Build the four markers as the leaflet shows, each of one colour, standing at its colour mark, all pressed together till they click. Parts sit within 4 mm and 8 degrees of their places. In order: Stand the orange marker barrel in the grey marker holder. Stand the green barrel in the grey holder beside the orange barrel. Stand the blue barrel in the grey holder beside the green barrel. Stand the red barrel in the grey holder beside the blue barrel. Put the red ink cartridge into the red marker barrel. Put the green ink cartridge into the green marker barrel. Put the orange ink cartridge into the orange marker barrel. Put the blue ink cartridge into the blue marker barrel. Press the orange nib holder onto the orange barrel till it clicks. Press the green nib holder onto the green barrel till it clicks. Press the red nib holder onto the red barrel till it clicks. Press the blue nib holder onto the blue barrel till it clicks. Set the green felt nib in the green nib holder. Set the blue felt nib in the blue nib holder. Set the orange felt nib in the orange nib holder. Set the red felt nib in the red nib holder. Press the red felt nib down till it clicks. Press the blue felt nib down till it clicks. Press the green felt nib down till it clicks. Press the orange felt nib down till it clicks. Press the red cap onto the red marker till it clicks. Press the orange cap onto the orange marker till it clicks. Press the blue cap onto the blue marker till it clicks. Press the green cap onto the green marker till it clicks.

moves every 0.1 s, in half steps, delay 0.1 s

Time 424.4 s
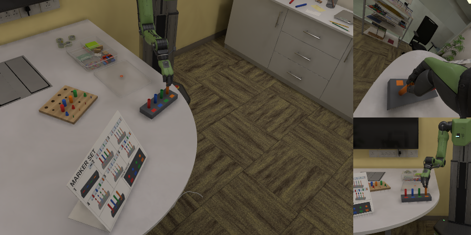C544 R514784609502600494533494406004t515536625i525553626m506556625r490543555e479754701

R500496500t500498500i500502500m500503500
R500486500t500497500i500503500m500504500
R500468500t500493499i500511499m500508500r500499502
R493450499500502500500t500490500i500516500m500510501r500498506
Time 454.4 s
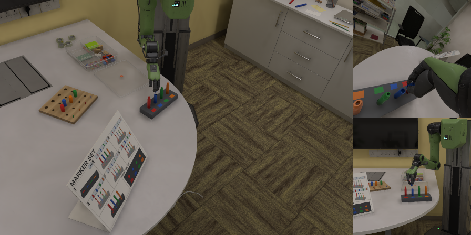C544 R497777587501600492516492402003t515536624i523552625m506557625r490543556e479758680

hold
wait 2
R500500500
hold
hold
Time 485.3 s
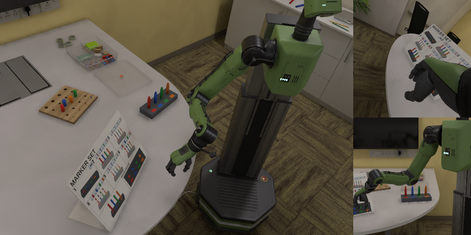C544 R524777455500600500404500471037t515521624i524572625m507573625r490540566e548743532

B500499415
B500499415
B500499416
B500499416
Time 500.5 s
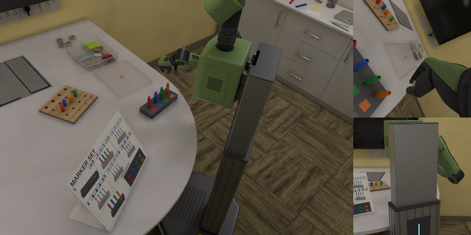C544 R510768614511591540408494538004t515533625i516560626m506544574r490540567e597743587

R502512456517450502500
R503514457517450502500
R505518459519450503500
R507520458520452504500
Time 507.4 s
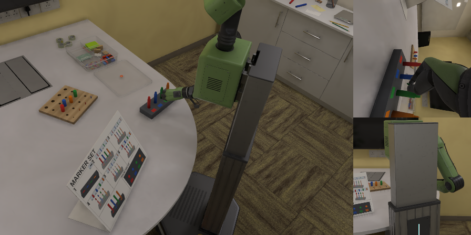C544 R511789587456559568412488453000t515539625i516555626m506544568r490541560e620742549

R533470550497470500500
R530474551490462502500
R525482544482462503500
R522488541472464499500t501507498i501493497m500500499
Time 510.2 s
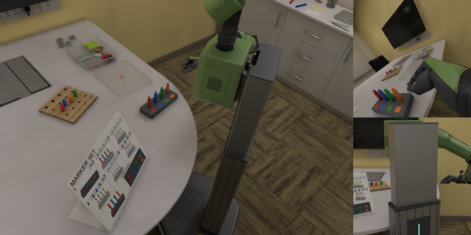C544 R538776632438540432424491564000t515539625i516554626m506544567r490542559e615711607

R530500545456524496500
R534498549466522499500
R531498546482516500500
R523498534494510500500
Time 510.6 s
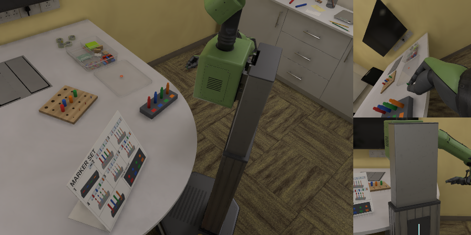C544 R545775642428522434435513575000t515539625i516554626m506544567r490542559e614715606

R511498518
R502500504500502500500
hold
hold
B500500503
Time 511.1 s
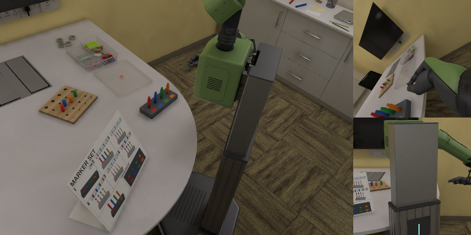C544 R547775645426521436438514577000t515539625i516554626m506544567r490542559e612716606

B500500511
B500500524
B500500537
R496500499 B500500549
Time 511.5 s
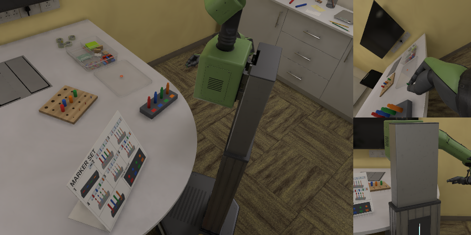C544 R542775645428521434435514575000t515539625i516554626m506544567r490542559e609716608

B500500559
B500500566
R499498499 B500500571
B500500574
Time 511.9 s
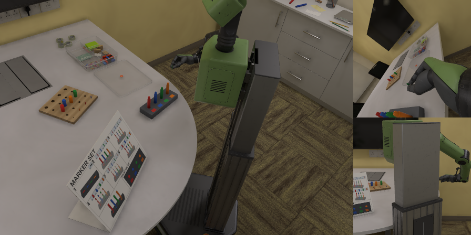C544 R517775637440521423424514563000t515539625i516554626m506544567r490542559e590716612

B500500575
B500500573
B500500568
B500500561
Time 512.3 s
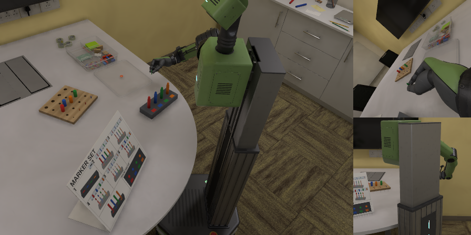C544 R488775622459521411411514544000t515539625i516554626m506544567r490542559e564716614

B500500552
B500500541
R501500501 B500500529
B500500516
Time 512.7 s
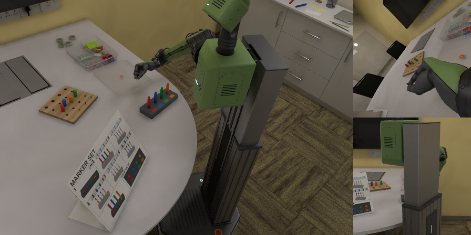C544 R469775606474521406405514529000t515539625i516554626m506544567r490542559e546716611

R503500503 B498500506
B490500505
B478500510
B465499517
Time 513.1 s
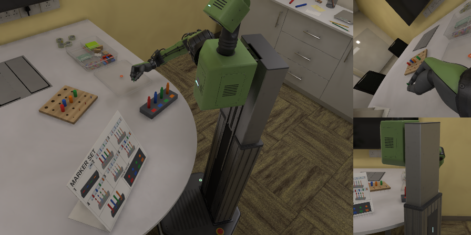C544 R467775603478521405404514526000t515539625i516554626m506544567r490542559e543716611

B454499522
R504498498 B446499525
B441499528
B437498531
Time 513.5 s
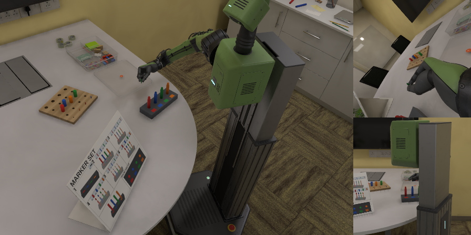C544 R479775602484521404403514519000t515539625i516554626m506544567r490542559e554716614

B437498531
B440498529
B445499526
B453499522
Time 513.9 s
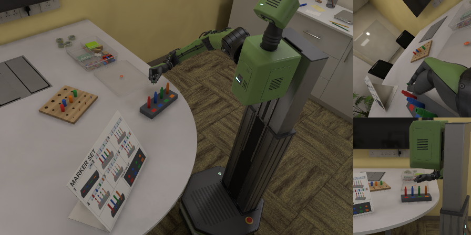C544 R496775601493521402401514510000t515539625i516554626m506544567r490542559e570716620

B463499518
R497502500 B474500513
B486500506
hold
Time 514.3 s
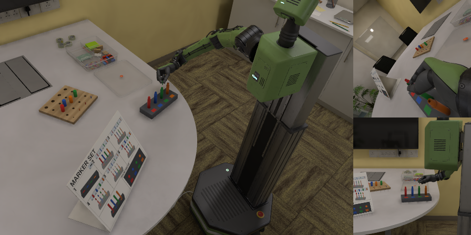C544 R507775601498521402401514505000t515539625i516554626m506544567r490542559e579716624

R497500497
hold
hold
hold
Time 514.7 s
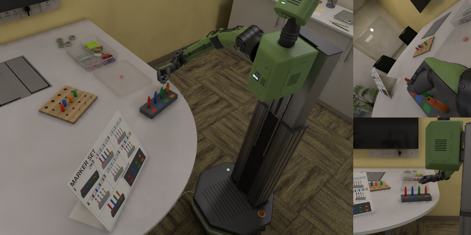C544 R507775601499521402401514504000t515539625i516554626m506544567r490542559e580716625

hold
hold
hold
R494504498500502503500
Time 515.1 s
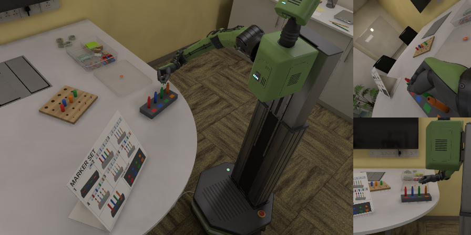C544 R507775601499521402401514504000t515539625i516554626m506544567r490542559e580716625

R490508494502504507500
R493512493503504508500
R499512499502504507500
R500510500502504504500
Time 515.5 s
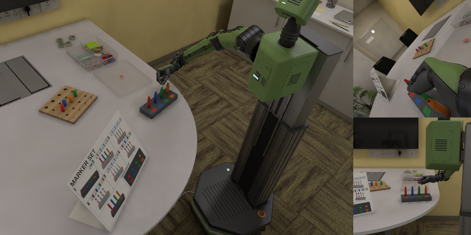C544 R506777600495522403401510507000t515539625i516554626m506544567r490542559e580718623

R501510499
R501506499500502500500
hold
R500500500
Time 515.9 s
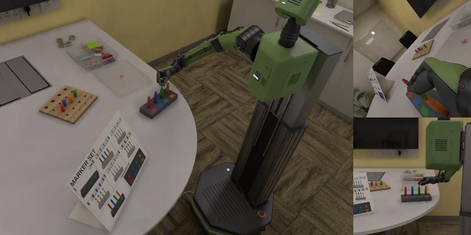C544 R506779600493522403401508509000t515539625i516554626m506544567r490542559e581720622

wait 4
R501500499
hold
R501502499
hold
R501502499
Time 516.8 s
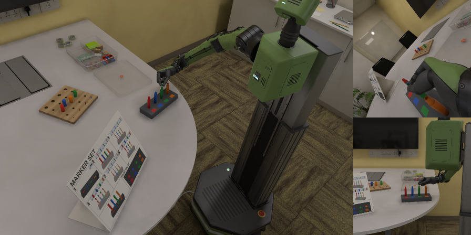C544 R506779600493522403401508509000t515539625i516554626m506544567r490542559e581720622

R501502499
R501504499
R500502500500500500500
R500500500
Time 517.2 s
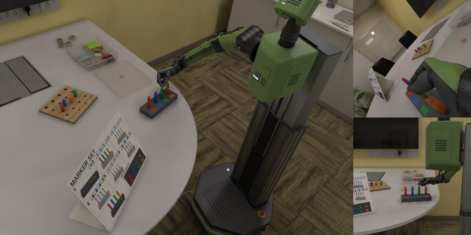C544 R506780600493522403401508509000t515539625i516554626m506544567r490542559e581720622

hold
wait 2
R500506500
R500508500
hold
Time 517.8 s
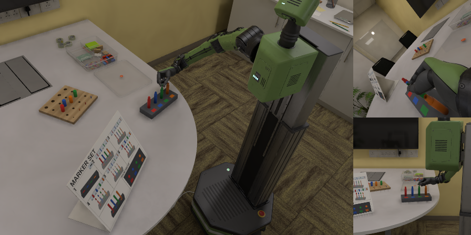C544 R506780600493522403401508509000t515539625i516554626m506544567r490542559e581721622

hold
Rt500505499m500500501r500499501
Rt500502499i500498499r500500501
Rt500499500i500501500m500500499r500501500
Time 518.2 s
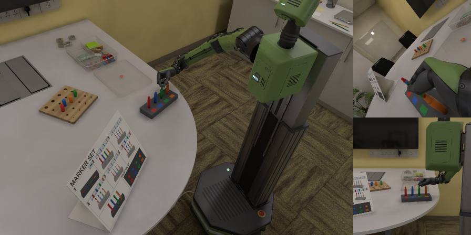C544 R506781600492522403401508510000t515539625i516554626m506544567r490541560e581721622

R500498500t500498500i500502500m500500499r500501499
R500494500500498500500t500497500i500503500
R497476500500492500500t500496500i499504500
R496458496501484501500t500492500i499508500m500500502r500499502
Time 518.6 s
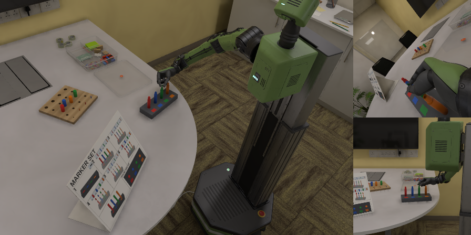C544 R506780600494522403401508508000t515536625i516557626m506544567r490542559e581721622

R482448478504480504500t500494500m500499504r500498504
R463448457510480506500m500498504r500499505
R448466435526486513500m500499504r500499504
R440488423541494520500r500500503
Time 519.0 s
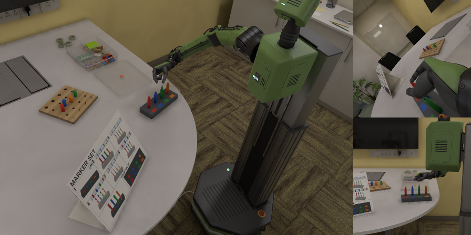C544 R501770594506529404400504495008t515530625i516564626m506542571r490541564e576713626

R443502423548500521500
R448506430549506520500m500501502r500500501
R451510432548516516500
R457512437542528510500
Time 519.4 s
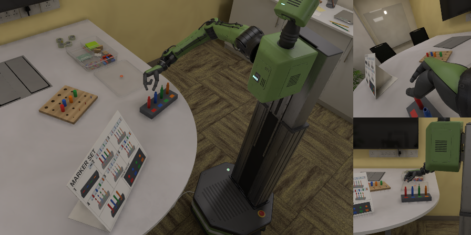C544 R488771578499560420401491495009t515529625i516564626m506543573r490540566e570704628

R467510450531542504500
R476508460521550500500
R484504470513554501500
R484506475508554499500
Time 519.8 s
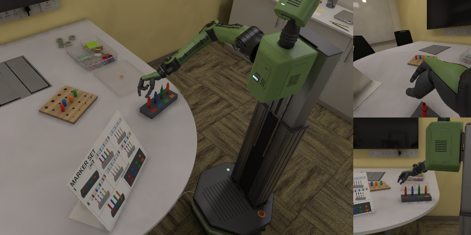C544 R481774568475575439404488524009t515529625i516564626m506543574r490540566e571706627

R480508471503546500500
R477510466501534499500
R483508477501518499500
hold
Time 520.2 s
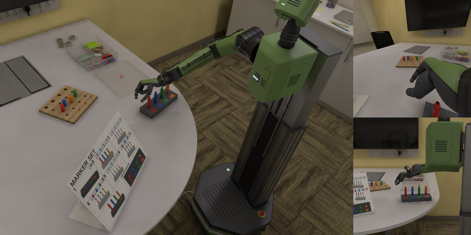C544 R476775562459577451415488551009t515529625i516564626m506543574r490540566e577727617

R499500501
hold
hold
hold
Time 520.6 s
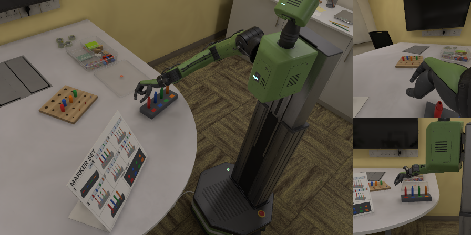C544 R476775562459577451415488552009t515529625i516564626m506543574r490540566e577730614

B503500497
B512500488
B524499475
R496504499 B536499463
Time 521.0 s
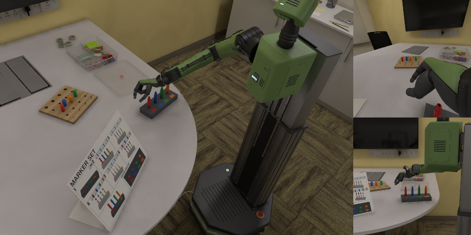C544 R474775564457577452417487554009t515529625i516564626m506543574r490540566e576730614

R494504500 B546498454
B554497446
B560497440
R501500501 B563496438
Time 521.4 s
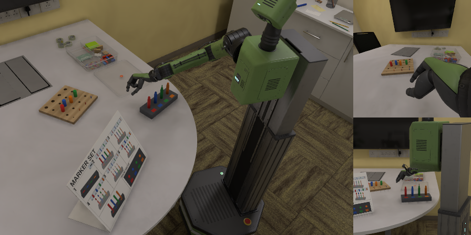C544 R462775579451577459426487566009t515529625i516564626m506543574r490540566e571729614

B563496437
B561496441
B555497447
B548498454
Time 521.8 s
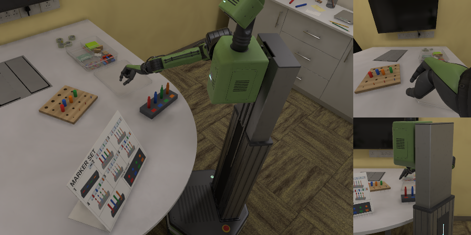C544 R451776600444577469439488578009t515529625i516564626m506543574r490540566e564729614

B538498463
R501498499 B527499473
B514499487
R501496499
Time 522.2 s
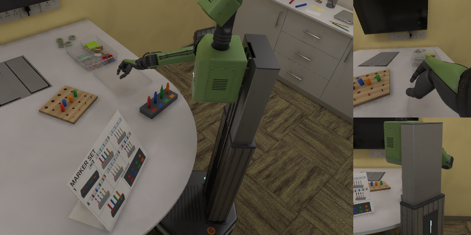C544 R445776612441577475448488584009t515529625i516564626m506543574r490540566e560729614

hold
R501498499
hold
hold
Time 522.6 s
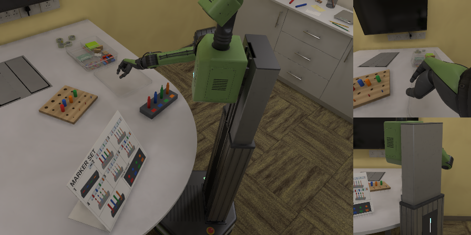C544 R446775612441577475448487584009t515529625i516564626m506543574r490540566e559729614

R487492494500506500500 B500500500
R474484487501512499500
R449492476504510496500
R424508468506506490500
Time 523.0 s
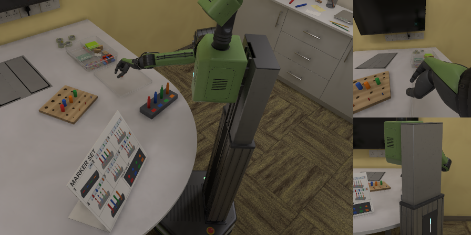C544 R441774610441578479452487587009t515529625i516564626m506543574r490540566e556733611

R411522464513498477500
R412526467519488466500
R423524472522480460500
R438524477520476459500
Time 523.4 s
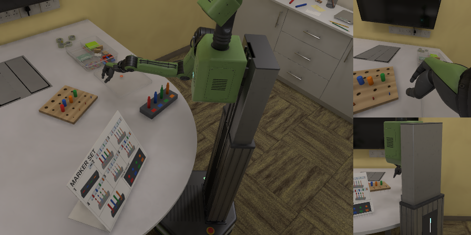C544 R423779603458589486446488583009t515529625i516564626m506543574r490540566e535747592

R446524479519470463500
R449526479518466468500
R451530480518462471500
R452536482517462475500
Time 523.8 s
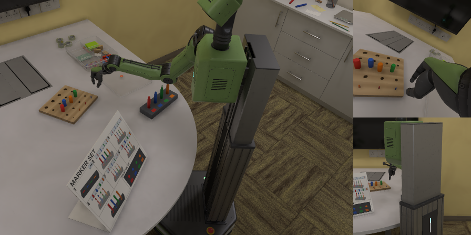C544 R412785598486599493426495567009t515529625i516564626m506543574r490540566e514745580

R458542484513466482500
R467544486509472487500
R480538493505484494500
R494526498
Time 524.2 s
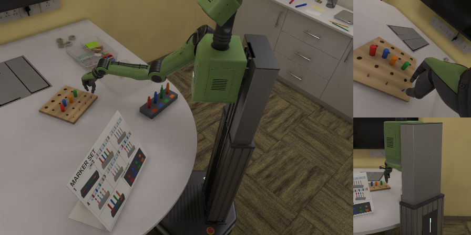C544 R404795595501600500412501547009t515529625i516564626m506543574r490540566e499738574

R500514500
R501508501500500500500
hold
hold
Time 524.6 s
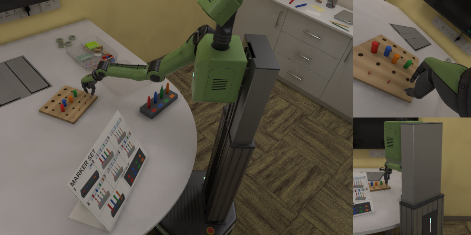C544 R404798595501600500411500546009t515529625i516564626m506543574r490540566e498737573

hold
hold
R503514500500498500500t500507500i500493500
R503528500
R503530500500498503500t500507499i501492499
